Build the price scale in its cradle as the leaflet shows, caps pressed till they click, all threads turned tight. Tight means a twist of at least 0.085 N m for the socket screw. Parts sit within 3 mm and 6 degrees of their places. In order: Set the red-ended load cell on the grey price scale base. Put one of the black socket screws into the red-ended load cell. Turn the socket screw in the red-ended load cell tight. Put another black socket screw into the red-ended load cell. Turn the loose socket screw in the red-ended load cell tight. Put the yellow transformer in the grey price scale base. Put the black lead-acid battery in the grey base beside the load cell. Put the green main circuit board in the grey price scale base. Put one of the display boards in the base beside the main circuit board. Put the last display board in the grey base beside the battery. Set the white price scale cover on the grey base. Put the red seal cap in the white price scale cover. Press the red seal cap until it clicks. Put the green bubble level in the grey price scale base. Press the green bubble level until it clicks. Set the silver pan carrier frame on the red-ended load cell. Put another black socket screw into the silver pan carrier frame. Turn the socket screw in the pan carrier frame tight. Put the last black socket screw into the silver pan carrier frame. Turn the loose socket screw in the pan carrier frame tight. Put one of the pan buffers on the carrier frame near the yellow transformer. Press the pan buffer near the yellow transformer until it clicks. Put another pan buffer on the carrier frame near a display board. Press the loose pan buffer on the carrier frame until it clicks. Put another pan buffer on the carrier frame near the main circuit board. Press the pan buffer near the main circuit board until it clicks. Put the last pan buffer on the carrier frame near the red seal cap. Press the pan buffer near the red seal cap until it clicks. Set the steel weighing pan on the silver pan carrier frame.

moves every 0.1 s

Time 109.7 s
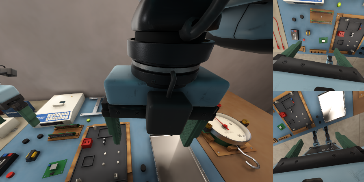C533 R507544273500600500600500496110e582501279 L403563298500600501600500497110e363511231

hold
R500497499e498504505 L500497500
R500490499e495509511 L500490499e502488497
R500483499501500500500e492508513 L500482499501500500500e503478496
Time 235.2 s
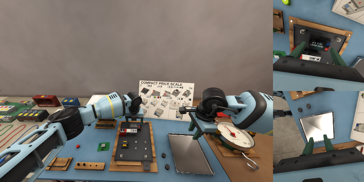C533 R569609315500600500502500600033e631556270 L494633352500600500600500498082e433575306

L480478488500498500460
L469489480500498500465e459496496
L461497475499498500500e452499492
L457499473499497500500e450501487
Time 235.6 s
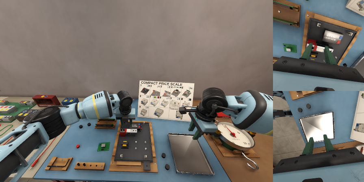C533 R569609315500600500502500600033e631556270 L481628343500600500600500501040e417572304

L456502471499497500500e450502483
L456501472500497500500
L455501471499497500500
L456501472499497500500
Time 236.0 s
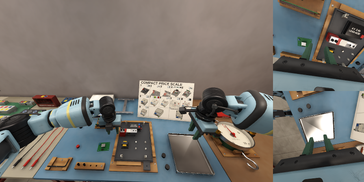C533 R569608315500600500502500600033e631556270 L461629331500600500600500506040e396573295

L459504474499497500500
L465508477500497500500
L477519485
L488528493
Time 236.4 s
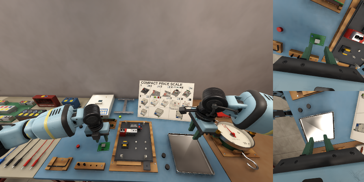C533 R569608315500600500502500600033e631556270 L449635322501600501600499509040e382574285

L496527497499500501500
L499520499
L500511500e501501501
hold
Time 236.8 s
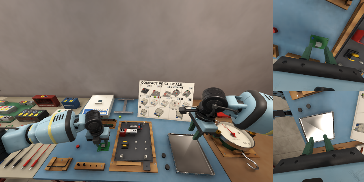C533 R569608315500600500502500600033e631556270 L448642322500600500600500509040e382577284

hold
hold
hold
L500506501
L500512501
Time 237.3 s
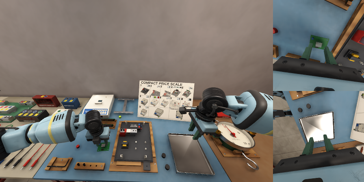C533 R569608315500600500502500600033e631556270 L448643322500600500600500509040e382577284

L501515500
L501514500
L500509500
hold
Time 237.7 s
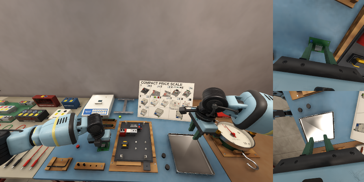C533 R569608315500600500502500600033e631556270 L448649322500600500600500509040e383579283

hold
L500500500500499500460
hold
L500500500500500500500
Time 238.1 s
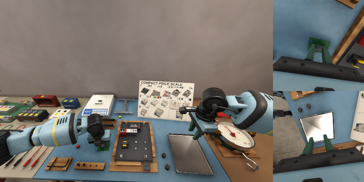C533 R569608315500600500502500600033e631556270 L448649322500600500600500510021e383579283

hold
hold
hold
L500492500
L500484500
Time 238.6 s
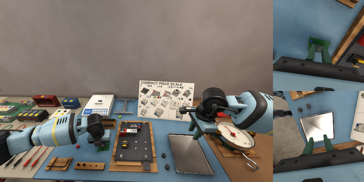C533 R569608315500600500502500600033e631556270 L448648322500600500600500509021e383579283

L501474501
L505468500
L515471500500501500500
L526481499500502500500
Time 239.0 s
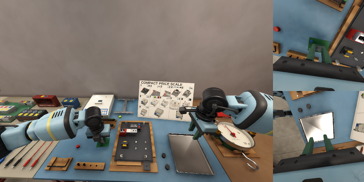C533 R569608315500600500502500600033e631556270 L451636322500600500600500509021e383575286

L538490499500502500500e527499521
L546495499500502500500
L550498499500503500500
L550499499500503500500
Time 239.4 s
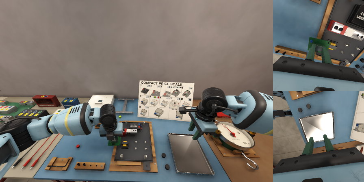C533 R569608315500600500502500600033e631556270 L467633322500600500600500506021e397576295

L550498499500503499500
L550497499500503499500
L550498499500503500500e546500515
L548499499500503500500e545498512
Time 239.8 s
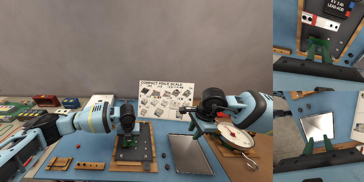C533 R569608315500600500502500600033e631556270 L491632322500600500600500501021e417578302

L540505499
L530511499501502499500
L516516499
L506515500
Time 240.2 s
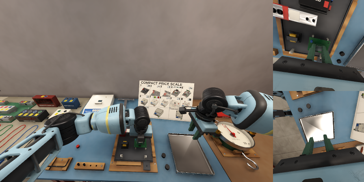C533 R569608315500600500502500600033e631556270 L504635321500600500600500498021e429580304

L501509500
hold
hold
hold
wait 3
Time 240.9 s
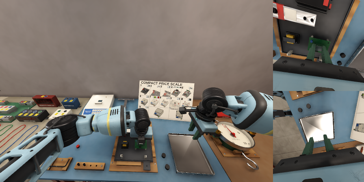C533 R569608315500600500502500600033e631556270 L505638321500600500600500498021e430581304

L500501501
L500502501
L500504501500499500500
L500505500
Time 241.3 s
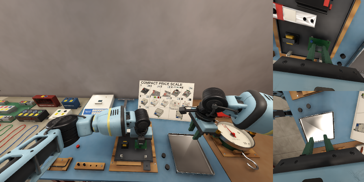C533 R569608315500600500502500600033e631556270 L505640322500600500600500499021e430582303

L500506500
L500506500
hold
L500502500
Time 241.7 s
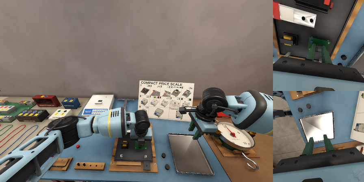C533 R569608315500600500502500600033e631556270 L505642322500600500600500499021e430583303

hold
hold
L500501500
L500502500500500500510
L500502500500500500509
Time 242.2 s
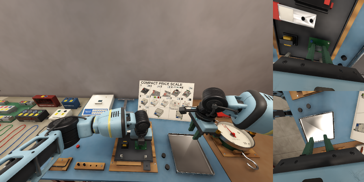C533 R569608315500600500502500600033e631556270 L505642322500600500600500499023e430583303

hold
hold
L500499499
L500492500
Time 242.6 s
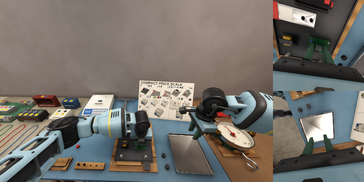C533 R569608315500600500502500600033e631556270 L505642321500600500600500499030e430583303

L499483501500501500500
L496474502500503501500
L491470505500506501492
L479478512500514500500e482482504
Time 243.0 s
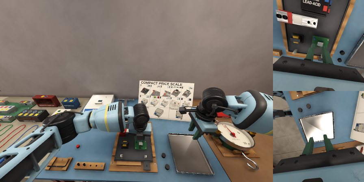C533 R569608315500600500502500600033e631556270 L502631323500600501600500491022e428578304

L468489518501522500500
L460497521501528501500
L456499523501531501500
L455500524501531501500
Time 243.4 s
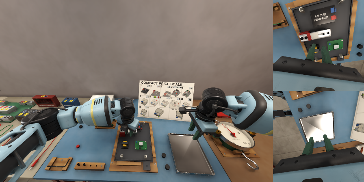C533 R569608315500600500502500600033e631556270 L487629331499600502590501457022e415573304

L455500525501532501500
L455501525501532501500
L455501525502532501500e472489491
L454500525502532501500
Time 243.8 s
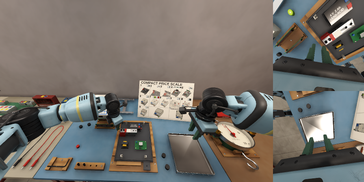C533 R569608315500600500502500600033e631556270 L465629343499600505556504417022e402569300

L456499524501532501500
L456501524501532502500
L458502523502531501500
L464508520501526501500
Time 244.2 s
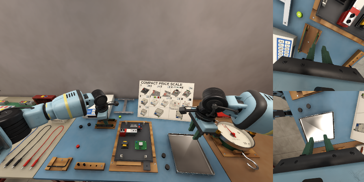C533 R569608315500600500502500600033e631556270 L446630353500600506513506401022e393566295

L473514515501519501500
L485518508501511501500
L494517503
L500511500500501500500
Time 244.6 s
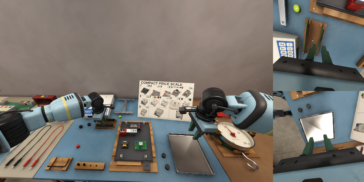C533 R569608315500600500502500600033e631556270 L440636356500600507499507400022e392569294

hold
L500500500
hold
hold
L500507500
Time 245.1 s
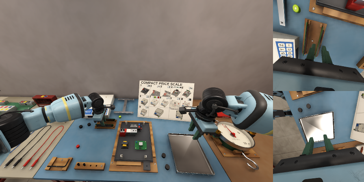C533 R569608315500600500502500600033e631556270 L440637356500600507499507400022e392569294

L500513500e502502501
L500516500
L500513500
L500508499
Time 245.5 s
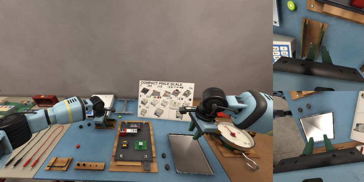C533 R569608315500600500502500600033e631556270 L440644356500600507499507400022e393571294

L500502500
hold
L501500500500500500478
hold
L500500500
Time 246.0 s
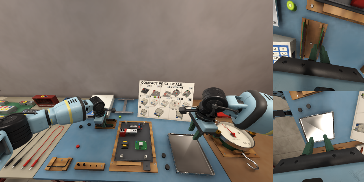C533 R569608315500600500502500600033e631556270 L440644356500600507499507400008e393571294

hold
hold
hold
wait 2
L500493500
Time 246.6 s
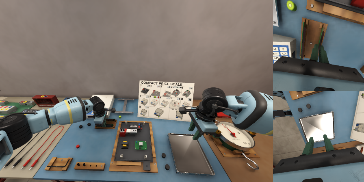C533 R569608315500600500502500600033e631556270 L440643356500600507499507400007e393571294

L500484500
L500471501
L501463499
L505463495
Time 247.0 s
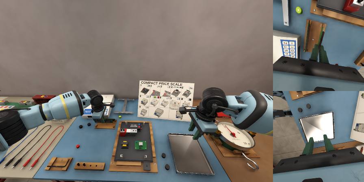C533 R569608315500600500502500600033e631556270 L440632356500600507499507400007e391567294

L511470489
L521483480499500500500
L530493472498500500500e504496503
L536499467e508498505
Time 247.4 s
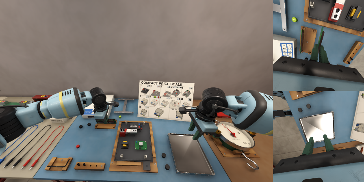C533 R569608315500600500502500600033e631556270 L451624346500600506499506400007e391564295

L537500465498500500500
L537501464
L538500464498500500500
L538500465
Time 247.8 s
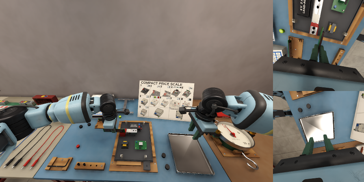C533 R569609315500600500502500600033e631556270 L468624331500600504499504400007e396565298

L538500465498500500500
L537500465
L538500464498501499500e526504511
L536501465e528503510
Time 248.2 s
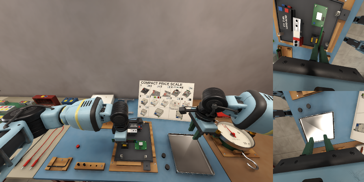C533 R569608315500600500502500600033e631556270 L484624316500600502498502400007e406567302

L534502467498500500500
L527510474
L518519482
L509520492
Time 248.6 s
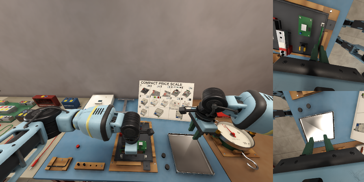C533 R569609315500600500502500600033e631556270 L494630306500600500499500400007e417571305

L503517497
L500510500
hold
hold
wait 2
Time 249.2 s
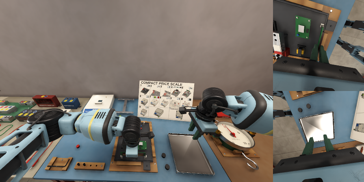C533 R569608315500600500502500600033e631556270 L494634306500600500498500400007e418574304

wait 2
L501500500
L501502500499500500500
L501505500
L501508500
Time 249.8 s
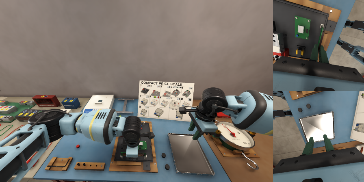C533 R569609315500600500502500600033e631556270 L495635306500600499498499400007e418575304

L500511500
L500512500
L500511500
L500509500
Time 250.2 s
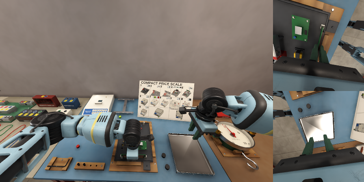C533 R569608315500600500502500600033e631556270 L495640306500600499498499400007e418577303

L500505500
L500502500
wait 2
L500501500
L500502500500500500510
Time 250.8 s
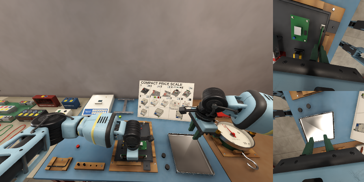C533 R569608315500600500502500600033e631556270 L495641306500600499498499400007e419578303

L500502500500500500507
hold
hold
L500499500
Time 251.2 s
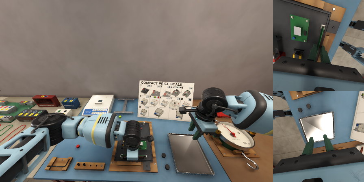C533 R569608315500600500502500600033e631556270 L495642306500600499498499400014e419578303

L500493500
L499484500
L493474501
L485469502
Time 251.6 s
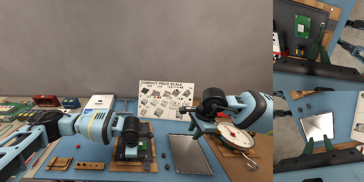C533 R569609315500600500502500600033e631556270 L494635306500600499498499400014e417575303

L471474502
L459482502e460484490
L451488503e453485485
L449490503
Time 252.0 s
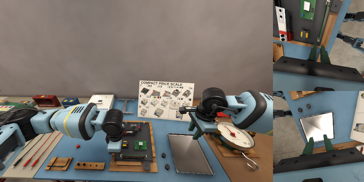C533 R569608315500600500502500600033e631556270 L477626307500600500498500400014e401568299

L450491503
L450490504
L449492503
L448492503
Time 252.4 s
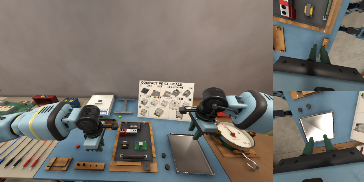C533 R569608315500600500502500600033e631556270 L452621308500600499498499400014e381564287

L448491503
L449491503
L449491503e470486461
L449491504
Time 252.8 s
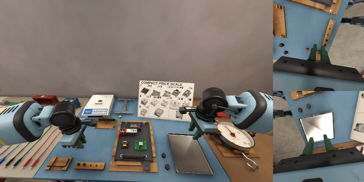C533 R569608315500600500502500600033e631556270 L430617309500600500498500400014e366559271

L449491504
L448492503
L449491503
L448491504501500501500
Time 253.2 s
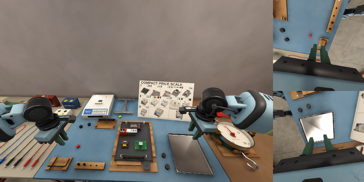C533 R569609315500600500502500600033e631556270 L407614311500600499498499400014e358555254

L449491504
L449491503
L450491503
L451492503
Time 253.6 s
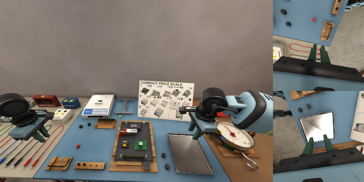C533 R569609315500600500502500600033e631556270 L385610312500600500498500400014e354553242

L459499503
L469507502
L482513501
L493515501
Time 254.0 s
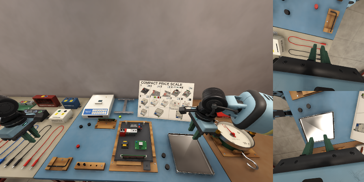C533 R569609315500600500502500600033e631556270 L374613312500600500498500400014e354553238

L499511500
hold
L500500500
hold
B500500499
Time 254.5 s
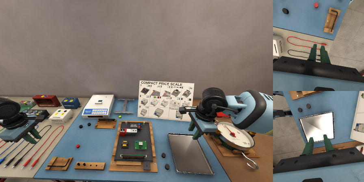C533 R569609315500600500502500600033e631556270 L374615312500600500498500400014e354553238

B501499492
B502498480
B503497465
B504496452
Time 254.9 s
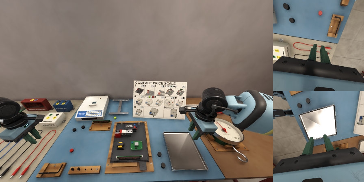C533 R569609315500600500502500600033e630556272 L374615312500600500498500400014e353553235

B505496441
B506495433
B507495428
B507494428
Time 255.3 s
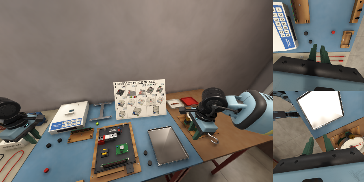C533 R569609315500600500502500600033e631556270 L374615312500600500498500400014e354553238

B506494429
B505495434
B505496442
B504497453
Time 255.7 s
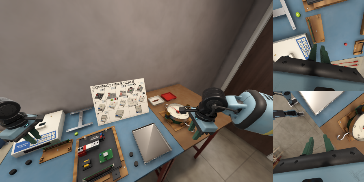C533 R569609315500600500502500600033e630556272 L374615312500600500498500400014e353553235

B503497464
B502498479
hold
hold
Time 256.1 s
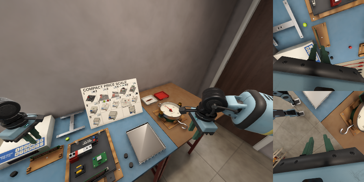C533 R569609315500600500502500600033e631556270 L374615312500600500498500400014e354553238

hold
hold
hold
L500501500500496500508
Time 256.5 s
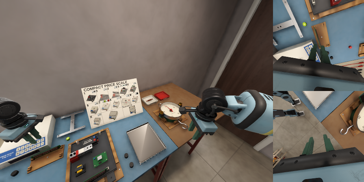C533 R569609315500600500502500600033e631556270 L374615312500600500499500400014e354553238

L500502500500490500500
L499503500500483500500
L499505500501477500500
L499506500501473500500
